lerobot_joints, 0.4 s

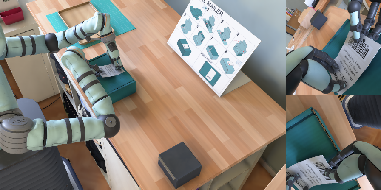R joints 76 31 -48 119 104 -129 -59, 469 -3 99, 85 28 -45, -47 -1 -88, 0, tips 13 33 104, 18 42 105, 3 43 105. L joints 71 19 -21 78 108 -116 1, 553 9 88, 5 0 -100, -4 100 0, 27, tips 12 -19 105, 18 -59 105, 3 -59 105. Torso joints 221. Base. Camera 143 -912 1108, 33 54 -78, 86 -52 0
{"right_j1.pos": 75.6, "right_j2.pos": 31.0, "right_j3.pos": -47.7, "right_j4.pos": 119.2, "right_j5.pos": 104.1, "right_j6.pos": -128.9, "right_j7.pos": -58.7, "right_grip.pos": 0, "right_thumb_x.pos": 12.6, "right_thumb_y.pos": 33.0, "right_thumb_z.pos": 103.9, "right_index_x.pos": 17.5, "right_index_y.pos": 42.2, "right_index_z.pos": 104.7, "right_middle_x.pos": 2.9, "right_middle_y.pos": 43.1, "right_middle_z.pos": 105.2, "left_j1.pos": 71.1, "left_j2.pos": 19.3, "left_j3.pos": -20.9, "left_j4.pos": 78.1, "left_j5.pos": 107.7, "left_j6.pos": -116.1, "left_j7.pos": 1.4, "left_grip.pos": 33, "left_thumb_x.pos": 12.1, "left_thumb_y.pos": -19.5, "left_thumb_z.pos": 104.7, "left_index_x.pos": 17.8, "left_index_y.pos": -58.8, "left_index_z.pos": 105.3, "left_middle_x.pos": 3.3, "left_middle_y.pos": -58.6, "left_middle_z.pos": 105.2, "t1.pos": 221.3, "forward.pos": 0.0, "left.pos": 0.0, "turn_left.pos": 0.0}

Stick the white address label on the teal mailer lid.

{"right_j1.pos": 80.0, "right_j2.pos": 31.5, "right_j3.pos": -46.4, "right_j4.pos": 108.4, "right_j5.pos": 120.7, "right_j6.pos": -128.0, "right_j7.pos": -61.1, "right_grip.pos": 7, "right_thumb_x.pos": 12.5, "right_thumb_y.pos": 28.0, "right_thumb_z.pos": 103.9, "right_index_x.pos": 17.4, "right_index_y.pos": 48.6, "right_index_z.pos": 104.4, "right_middle_x.pos": 2.9, "right_middle_y.pos": 48.7, "right_middle_z.pos": 104.5, "left_j1.pos": 70.8, "left_j2.pos": 19.2, "left_j3.pos": -20.8, "left_j4.pos": 77.9, "left_j5.pos": 107.5, "left_j6.pos": -116.0, "left_j7.pos": 1.0, "left_grip.pos": 32, "left_thumb_x.pos": 12.4, "left_thumb_y.pos": -19.8, "left_thumb_z.pos": 105.0, "left_index_x.pos": 18.0, "left_index_y.pos": -58.6, "left_index_z.pos": 104.7, "left_middle_x.pos": 3.3, "left_middle_y.pos": -59.1, "left_middle_z.pos": 105.5, "t1.pos": 220.5, "forward.pos": 0.0, "left.pos": -0.1, "turn_left.pos": 0.0}
